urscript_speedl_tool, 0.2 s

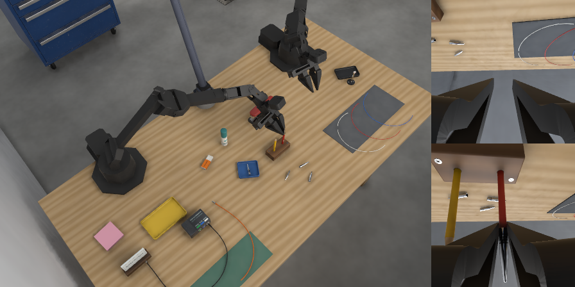R 191 1162 774, 61 61 -51, 64 0 77, 8. L 312 1070 903, 37 71 -60, 85 0 52, 18. Camera 1265, -5 85 53, 100 5 0

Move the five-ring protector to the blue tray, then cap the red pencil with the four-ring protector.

speedl(in_tool([0.025, 0.000, 0.019, 0.00, 0.01, 0.01]), a=5) # right
rq_move(242) # right
speedl(in_tool([0.000, 0.000, 0.000, 0.00, 0.00, 0.00]), a=5) # left
rq_move(186) # left
